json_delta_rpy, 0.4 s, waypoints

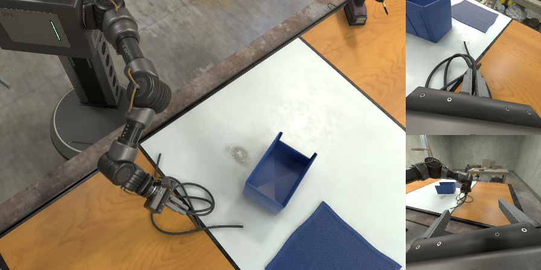R 443 -12 364, 46 87 -17, 88 -42 21, 110. L 648 578 120, 26 78 -57, 95 -32 -1, 8. Camera 954 631 1312, -44 -1 -90, -11 99 4

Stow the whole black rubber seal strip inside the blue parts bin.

{"right": {"position": {"x": -0.6, "y": 0.2, "z": 0.3}, "rotation": {"roll": 0.0, "pitch": 0.0, "yaw": 0.1}}, "left": {"position": {"x": 31.1, "y": -24.7, "z": -47.7}, "rotation": {"roll": -0.5, "pitch": 0.0, "yaw": 6.2}, "grip": 0.00}}
